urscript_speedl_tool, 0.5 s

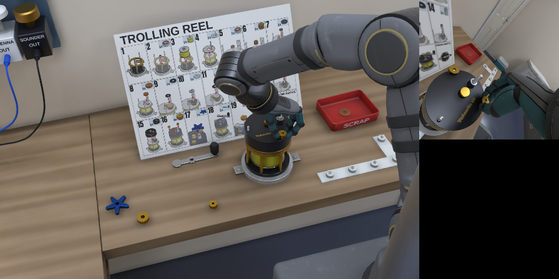R 113 697 713, -1 100 1, 97 1 24, 10, tips 12 27 104, 20 50 105, 5 50 105. Base. Camera 1658, -4 70 71, 100 6 0

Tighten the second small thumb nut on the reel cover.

speedl(in_tool([0.001, -0.001, 0.001, 0.01, 0.00, -0.62]), a=5)
rq_move(219)
set_thumb([-0.009, -0.032, 0.010])
set_index([0.003, 0.016, 0.005])
set_middle([0.000, 0.014, 0.004])
set_base([0.000, 0.000, 0.000])
